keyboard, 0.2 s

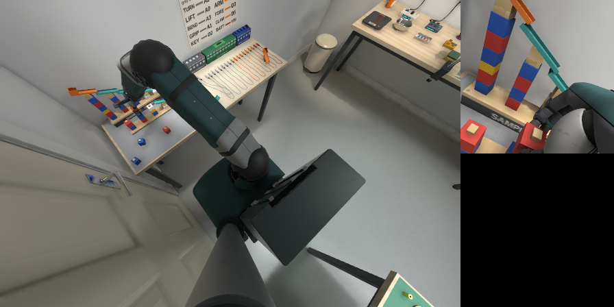R -513 680 522, -22 97 -14, -59 -2 81, 25, tips 15 28 124, 21 67 125, 5 70 125. Base. Camera 1583, 0 93 36, 100 0 0

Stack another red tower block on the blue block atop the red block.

> a1 f9 s1 k1 l1 x15
